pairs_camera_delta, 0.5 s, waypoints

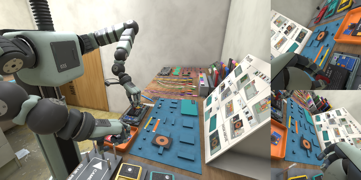R -52 158 386, 24 86 45, 85 -41 33, 29, tips 13 11 91, 13 67 91, 6 37 62, -8 34 55. L -6 75 672, 13 95 30, -70 -12 70, 5, tips 13 -31 105, 20 -48 105, 6 -48 105, -9 -36 47. Base. Camera 381, -6 -92 -38

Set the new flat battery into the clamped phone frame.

R: position x=+0 y=+0 z=+0 grip=+1 thumb thumb_x=+0 thumb_y=-1 thumb_z=+0 index index_x=+0 index_y=+0 index_z=+0 middle middle_x=+0 middle_y=+0 middle_z=+0 ring ring_x=+0 ring_y=+0 ring_z=+0 | L: position x=+2 y=+8 z=+5 rotation rx=-0.7 ry=+1.6 rz=+0.9 grip=-5 thumb thumb_x=+2 thumb_y=-13 thumb_z=-4 index index_x=-2 index_y=+7 index_z=-3 middle middle_x=+0 middle_y=+5 middle_z=-3 ring ring_x=+0 ring_y=+0 ring_z=+0 | base forward=+0 left=+0 turn_left=+0.0
